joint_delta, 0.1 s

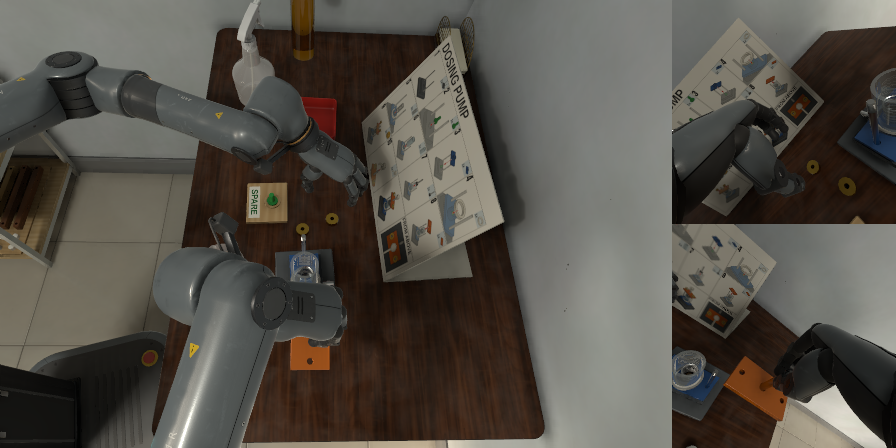R joints 88 56 -63 95 -115 90 -110, 594 -75 255, 0 -1 -100, 97 -24 0, 0, tips 18 38 123, 24 53 123, 6 56 126, -13 49 121. L joints 57 55 -48 91 66 -61 16, 697 187 134, 0 1 -100, -89 46 0, 68, tips 17 -5 123, 27 -89 125, 6 -89 125, -16 -89 121. Torso joints 546. Camera 555 -217 844, 17 42 -89, 96 -27 5

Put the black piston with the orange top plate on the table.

R456567497555494471508500t501517494i499493497m500489495r500500500 L525504507553465442607501t500500500i500500500m500500500r500500500
